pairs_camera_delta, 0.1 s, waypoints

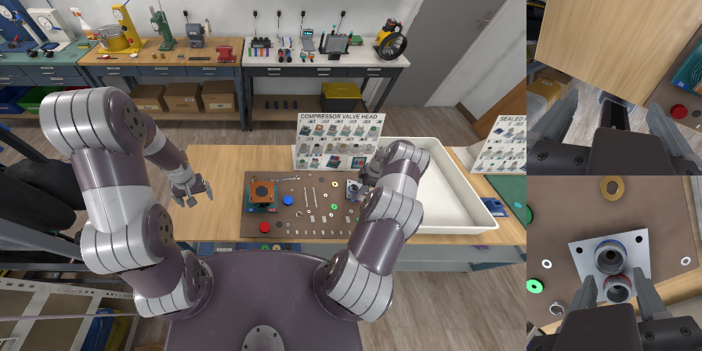R 468 54 918, 0 58 82, 28 -78 56, 50. L -248 88 715, 0 57 82, 96 -22 15, 94. Base. Head 0 55. Camera 852, 0 -57 -82

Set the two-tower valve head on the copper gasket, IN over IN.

R: position x=+0 y=+8 z=+11 rotation rx=-0.2 ry=-0.5 rz=-0.2 | L: position x=-1 y=+0 z=+0 rotation rx=+0.3 ry=+0.3 rz=+0.4 | base forward=+1 left=+1 turn_left=-0.1 | head pan=-0.1 tilt=+0.0
